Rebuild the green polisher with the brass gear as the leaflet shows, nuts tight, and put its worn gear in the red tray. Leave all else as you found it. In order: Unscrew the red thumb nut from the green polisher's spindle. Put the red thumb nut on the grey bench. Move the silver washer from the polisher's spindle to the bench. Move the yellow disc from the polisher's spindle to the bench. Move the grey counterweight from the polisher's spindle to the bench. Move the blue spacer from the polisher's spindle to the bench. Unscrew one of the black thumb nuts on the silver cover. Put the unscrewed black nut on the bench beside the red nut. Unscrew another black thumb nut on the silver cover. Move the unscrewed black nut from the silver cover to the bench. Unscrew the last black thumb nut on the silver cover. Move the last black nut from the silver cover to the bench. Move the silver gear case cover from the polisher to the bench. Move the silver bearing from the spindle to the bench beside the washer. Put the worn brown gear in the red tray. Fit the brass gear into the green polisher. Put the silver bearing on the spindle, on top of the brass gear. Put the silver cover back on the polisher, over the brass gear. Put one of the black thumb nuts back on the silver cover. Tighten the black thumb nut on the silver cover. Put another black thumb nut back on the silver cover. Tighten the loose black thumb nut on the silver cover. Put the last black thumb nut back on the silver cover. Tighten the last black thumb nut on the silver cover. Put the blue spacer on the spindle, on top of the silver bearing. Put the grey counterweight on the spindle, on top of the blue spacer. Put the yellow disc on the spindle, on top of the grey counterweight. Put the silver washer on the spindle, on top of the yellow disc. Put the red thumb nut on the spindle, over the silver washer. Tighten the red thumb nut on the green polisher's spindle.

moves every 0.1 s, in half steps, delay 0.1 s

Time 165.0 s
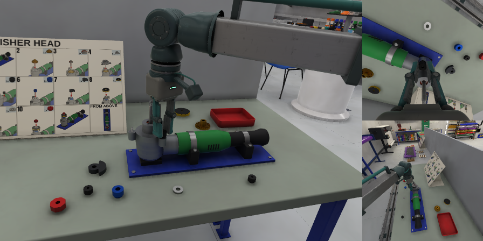C526 R492570387500600500428500430021e515513377

hold
R500498500500500500500
hold
R500500500
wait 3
R500490500500528500500
R500478500500560500500
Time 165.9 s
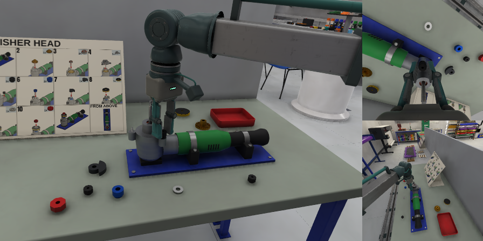C526 R492570387500600500429500429023e515514377

R500470500500594500500
R500470500500614500500
R500478500500632500500
R500488500500646500500
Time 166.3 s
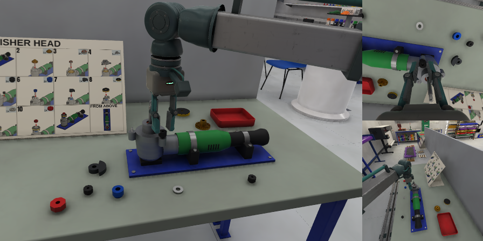C526 R492566387500600500404500471023e515510377

R500496500500654500500
R500498500500658500500
R500500500500660500500
R500500500500660500500
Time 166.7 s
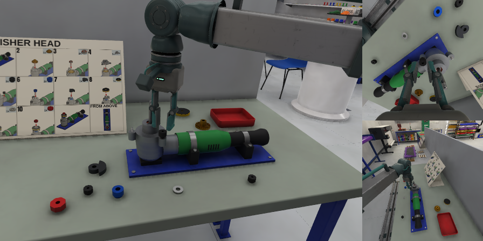C526 R492565387500600500409500542023e515509377

R500500500500660500500
R500500500500660500500
R500500500500660500500
R500500500499660501500
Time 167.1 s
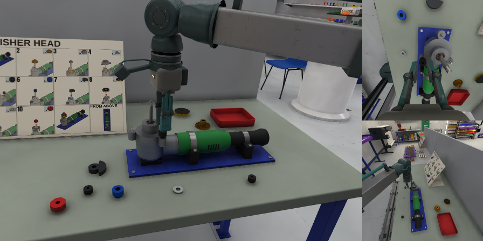C526 R492565387500600500474500597023e515509377

R500500500499660501500
R500500500499658501500
R500500500500658500500
R500500500500660500500
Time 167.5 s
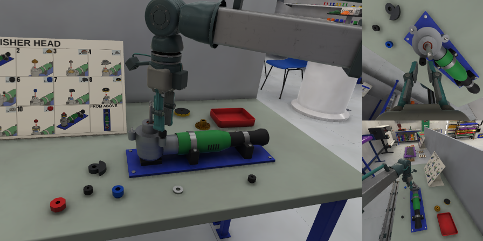C526 R492565387500600500558500582023e515509377

R500500500500660500500
R500500500500660500500
R500500500500660500500
R500500500499660501500
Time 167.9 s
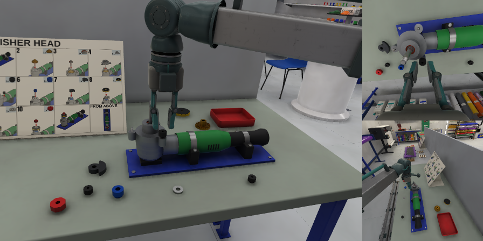C526 R492565387500600500600500497023e515509377

R500500500499660501500
R500500500499660501500
R500500500500660500500
R500502500500652500500
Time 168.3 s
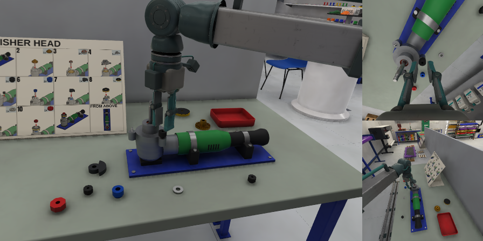C526 R492565387500600500570500429023e515509377

R500516500500618500500
R500530500500578500500
R500534500500544500500
R499526501500524500492
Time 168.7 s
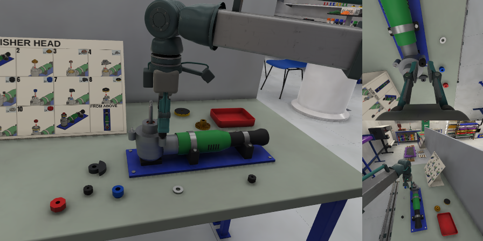C526 R492567387500600500507500400023e515511377

R500516500
R500506500500506500500
hold
R500504500
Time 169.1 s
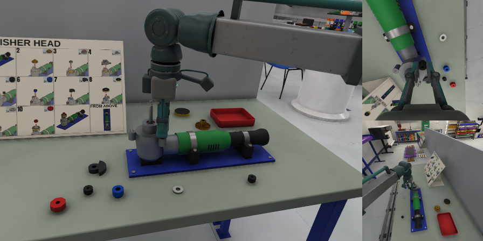C526 R492570387500600500496500400018e515513377

R500504500500500500496
hold
hold
R500504500500452500500
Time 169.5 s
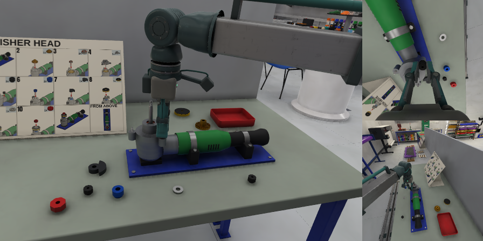C526 R492570387500600500496500400018e515513377

R500504500500404500500
R500504500500366500500
R500504500500350500500
R500504500500346500500
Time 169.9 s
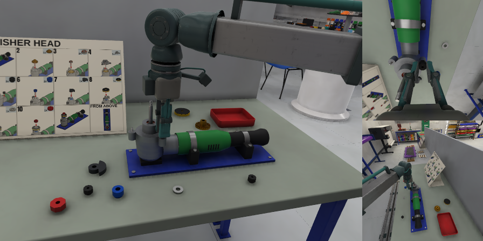C526 R492570387499600500542500409018e515513377

R500504500501344499500
R500504500501344499500
R500504500501344499500
R500504500500344500500
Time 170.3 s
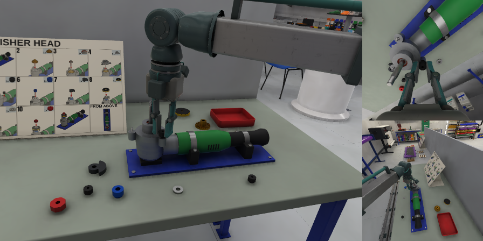C526 R492569387500600500596501471018e515513377

R500504500500342500500
R500504500500342500500
R500504500501342499500
R500504500501344499500
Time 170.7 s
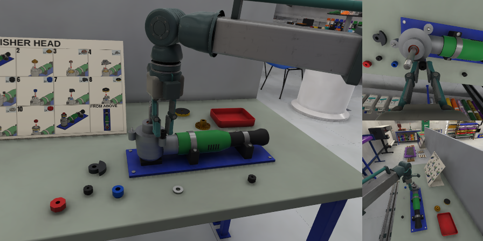C526 R492569387499600500585501552018e515513377

R500504500501344499500
R500504500500344500500
R500504500500344500500
R500504500500344500500
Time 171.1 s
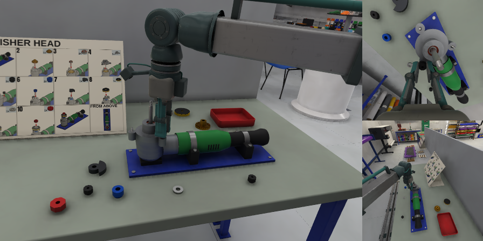C526 R492569387499600500518500598018e515513377

R500504500501342499500
R500504500501342499500
R500504500501342499500
R500504500500344500500
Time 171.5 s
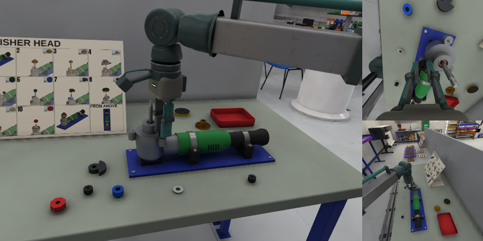C526 R492569387500600500438500578018e515513377

R500504500500344500500
R500504500500344500500
R500504500500344500500
R500504500500342500500
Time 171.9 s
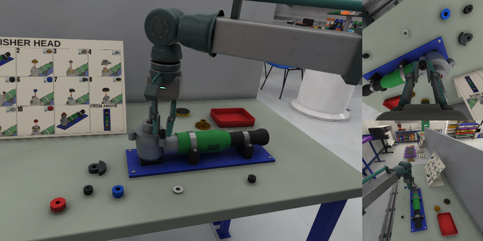C526 R492569387500600500400500506018e515513377

R500504500500350500500
R500504500500386500500
R500504500500428500510
R500504500500464500505
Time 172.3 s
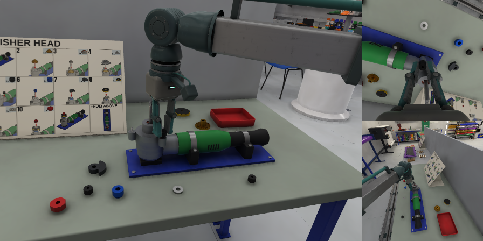C526 R492569387500600500422500437018e515513377

hold
hold
hold
hold
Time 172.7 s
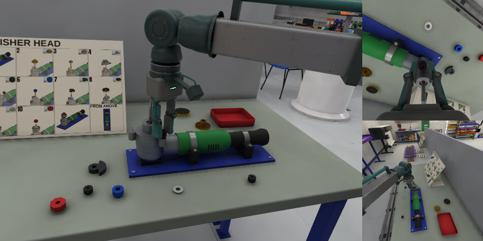C526 R492570387500600500430500429023e515514377

R500488500500528500500
R500478500500560500500
R500470500500594500500
R500470500500614500500
R500478500500630500500
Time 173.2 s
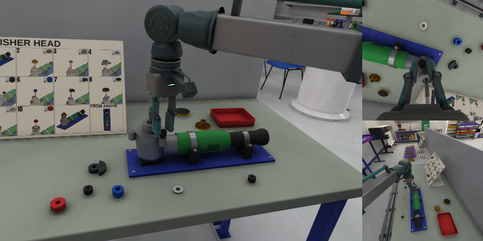C526 R492567387500600500414500449023e515511377

R500488500500640500500
R500496500500646500500
R500500500500648500500
R500500500500650500500
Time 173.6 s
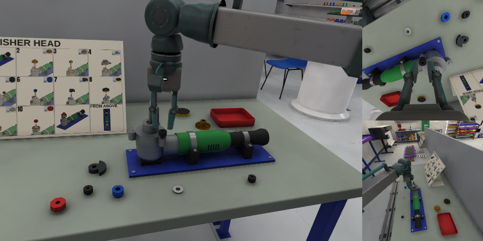C526 R492565387500600500404500529023e515509377

R500500500500650500500
R500500500500650500500
R500500500500650500500
R500500500499650501500
